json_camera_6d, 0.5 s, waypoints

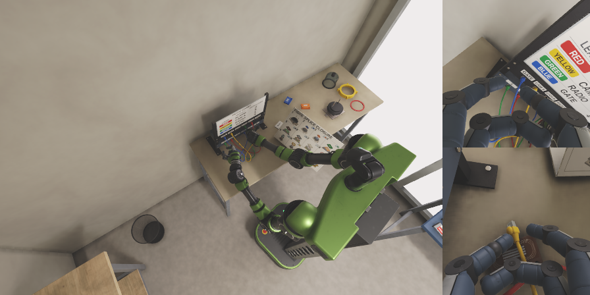R 291 -86 1889, 51 13 85, 65 59 -47, 0, tips 0 -12 145, 12 21 146, -12 -22 98. L 36 17 1556, -37 -41 83, 49 -85 -20, 0, tips 0 13 146, 12 -21 146, -12 22 97. Base. Camera 2552, -5 -44 -89
{"right": {"position": [0.291, -0.086, 1.889], "rotation": [0.563, -0.798, -0.215, 0.654, 0.589, -0.474], "gripper": 0.000, "thumb": [0.000, -0.012, 0.145], "index": [0.012, 0.021, 0.146], "middle": [-0.012, -0.022, 0.098]}, "left": {"position": [0.036, 0.017, 1.556], "rotation": [-0.790, -0.331, -0.515, 0.487, -0.851, -0.200], "gripper": 0.000, "thumb": [0.000, 0.013, 0.146], "index": [0.012, -0.021, 0.146], "middle": [-0.012, 0.022, 0.097]}, "base": [0.000, 0.000, 0.000]}

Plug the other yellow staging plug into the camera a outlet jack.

{"right": {"position": [0.292, -0.092, 1.896], "rotation": [0.549, -0.803, -0.232, 0.659, 0.587, -0.470], "gripper": 0.000, "thumb": [0.000, -0.013, 0.145], "index": [0.012, 0.021, 0.146], "middle": [-0.012, -0.022, 0.097]}, "left": {"position": [0.036, 0.017, 1.556], "rotation": [-0.790, -0.331, -0.515, 0.487, -0.851, -0.199], "gripper": 0.000, "thumb": [0.000, 0.013, 0.146], "index": [0.012, -0.022, 0.146], "middle": [-0.012, 0.022, 0.097]}, "base": [0.000, 0.000, 0.000]}
